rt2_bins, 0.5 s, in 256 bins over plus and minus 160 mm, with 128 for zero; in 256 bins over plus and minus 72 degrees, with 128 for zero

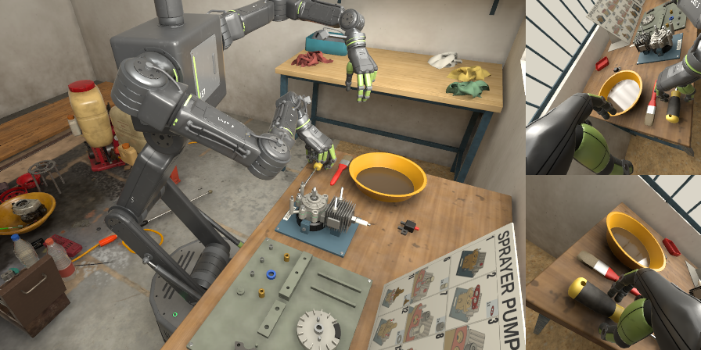R 407 129 839, 2 3 -100, 96 -27 1, 42, tips 15 18 124, 23 75 125, 6 75 125, -10 40 66, -21 39 60. L 493 278 1029, 0 -1 -100, -49 87 -1, 77, tips 15 -1 124, 24 -92 125, 6 -93 125, -10 -41 66, -21 -39 60. Base. Camera 458 -805 1476, -20 78 -60, 97 24 -2

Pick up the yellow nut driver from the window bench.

0 128 128 127 128 128 128 143 128 128 128 128 128 128 128 128 128 128 128 128 128 128 128 128 128 128 128 128 128 52 128 128 128 128 128 128 128 128 128 128 128 128 128 128 128 128 128 128
